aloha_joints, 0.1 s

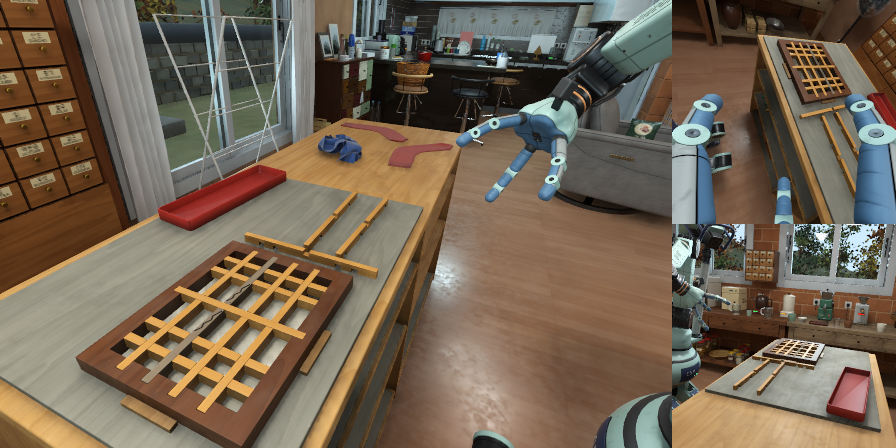R joints 61 -4 117 52 94 -37, 289 -137 1073, 42 65 -63, 80 -59 -8, 142, tips 0 -82 147, 71 41 147, -71 41 147. Torso joints 151. Base. Camera 287 455 1275, 38 -78 -49, -89 -45 3
[1.057, -0.065, 2.044, 0.909, 1.640, -0.639, 1.00, 0.000, -0.082, 0.147, 0.071, 0.041, 0.147, -0.071, 0.041, 0.147, 0.151, 0.000, 0.000, 0.000]

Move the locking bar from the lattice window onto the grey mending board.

[1.055, -0.064, 2.043, 0.909, 1.640, -0.638, 1.00, 0.000, -0.082, 0.147, 0.071, 0.041, 0.147, -0.071, 0.041, 0.147, 0.151, 0.034, -0.031, 0.011]
